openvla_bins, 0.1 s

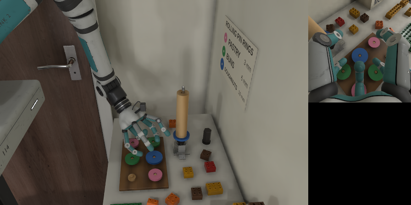R -14 146 898, 58 81 -3, -78 56 28, 78, tips 0 -73 146, 70 -23 147, 27 38 147, 12 -17 93, -44 -15 147. Base. Camera 1444, -3 -82 -57

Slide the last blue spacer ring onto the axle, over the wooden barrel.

131 134 129 128 128 128 126 128 128 128 128 128 128 128 128 128 128 128 128 128 128 128 128 128 128
